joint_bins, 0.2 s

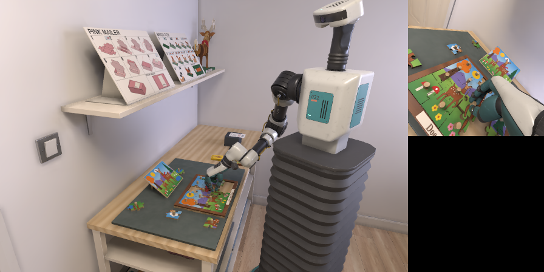R joints -40 24 119 -17 -58 68, 227 -376 56, 0 0 -100, 74 -67 0, 4, tips 15 37 124, 25 53 126, 7 57 125, -10 41 59, -22 41 54. Torso joints 431. Base. Camera 971 403 742, -61 -71 -36, -76 65 1

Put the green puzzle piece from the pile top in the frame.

125 127 125 121 138 140 0 128 128 128 128 128 128 128 128 128 128 128 128 128 128 128 128 128 128 128
